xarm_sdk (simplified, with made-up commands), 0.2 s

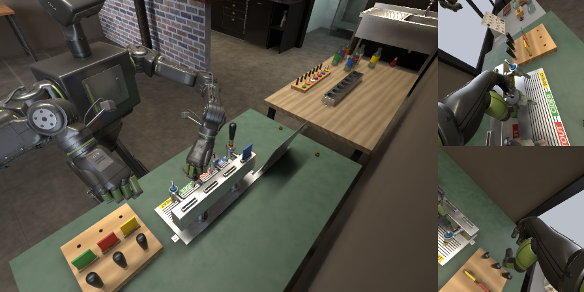R 481 -282 1137, 1 1 -100, 100 -2 1, 15, tips 17 26 106, 17 68 108, 6 43 74, -10 41 66, -22 39 59. L 506 -26 968, 0 0 -100, -7 100 0, 33, tips 14 -23 124, 24 -73 126, 6 -69 126, -9 -40 61, -21 -40 55. Base. Camera 817 -446 1590, -34 64 -69, 87 49 3
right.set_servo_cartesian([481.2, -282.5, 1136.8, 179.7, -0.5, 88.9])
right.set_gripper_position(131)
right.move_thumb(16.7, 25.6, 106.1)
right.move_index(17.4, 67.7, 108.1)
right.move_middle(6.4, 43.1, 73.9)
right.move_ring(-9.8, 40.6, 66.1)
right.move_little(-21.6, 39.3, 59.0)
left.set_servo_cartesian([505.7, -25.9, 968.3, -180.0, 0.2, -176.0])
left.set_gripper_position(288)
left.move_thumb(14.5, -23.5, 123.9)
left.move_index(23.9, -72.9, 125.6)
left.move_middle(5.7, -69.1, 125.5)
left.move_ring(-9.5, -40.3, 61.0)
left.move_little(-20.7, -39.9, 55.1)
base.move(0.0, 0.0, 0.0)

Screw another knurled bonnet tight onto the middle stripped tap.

right.set_servo_cartesian([480.7, -282.1, 1137.2, 179.7, -0.4, 88.9])
right.set_gripper_position(136)
right.move_thumb(17.3, 25.2, 107.0)
right.move_index(17.4, 67.6, 108.1)
right.move_middle(6.4, 43.5, 73.2)
right.move_ring(-9.8, 40.6, 66.2)
right.move_little(-21.5, 39.3, 58.7)
left.set_servo_cartesian([502.1, -25.8, 968.1, -179.5, -0.2, -198.9])
left.set_gripper_position(173)
left.move_thumb(14.9, -22.9, 123.9)
left.move_index(23.9, -72.4, 125.6)
left.move_middle(5.7, -69.2, 124.5)
left.move_ring(-9.5, -40.3, 61.9)
left.move_little(-20.3, -39.5, 55.8)
base.move(-0.1, 0.1, 0.0)
